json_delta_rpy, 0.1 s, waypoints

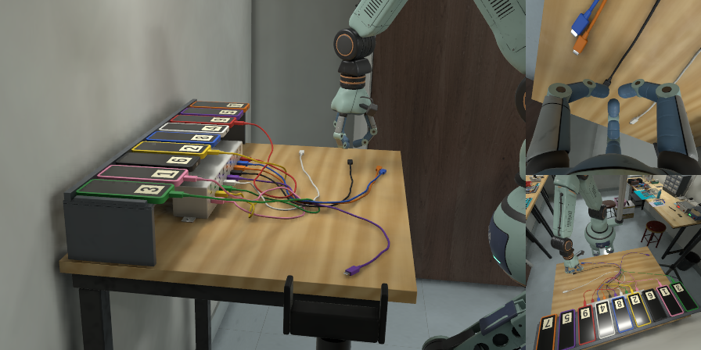R 352 -249 51, 0 -6 -100, 100 6 0, 15, tips 0 -15 133, 14 8 132, -13 8 132. Base. Camera 321 1302 474, 15 -94 -31, -99 -16 1

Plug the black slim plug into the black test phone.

{"arm": {"position": {"x": -0.8, "y": 4.9, "z": -25.0}, "rotation": {"roll": 0.0, "pitch": -0.2, "yaw": 0.3}, "thumb": {"thumb_x": 0.0, "thumb_y": 0.1, "thumb_z": 0.0}, "index": {"index_x": 0.7, "index_y": 0.4, "index_z": 0.1}, "middle": {"middle_x": -1.3, "middle_y": 0.3, "middle_z": 0.5}}, "base": {"forward": 0.7, "left": 0.0, "turn_left": 0.0}}
